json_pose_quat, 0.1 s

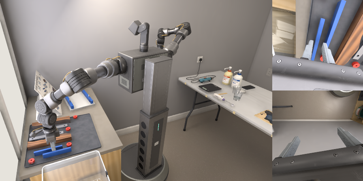R 365 -504 300, 0 0 -100, 0 100 0, 110. L -27 739 71, 0 0 -100, 97 -26 0, 26. Base. Camera -939 873 869, 69 -57 -45, -62 -78 4
{"right": {"position": [0.365, -0.504, 0.300], "rotation": [0.000, 0.000, 1.000, 0.000], "gripper": 0.110}, "left": {"position": [-0.027, 0.739, 0.071], "rotation": [0.000, 0.793, 0.609, 0.003], "gripper": 0.026}, "base": [0.000, 0.000, 0.000]}

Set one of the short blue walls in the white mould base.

{"right": {"position": [0.365, -0.504, 0.299]}, "left": {"position": [-0.026, 0.739, 0.067]}}
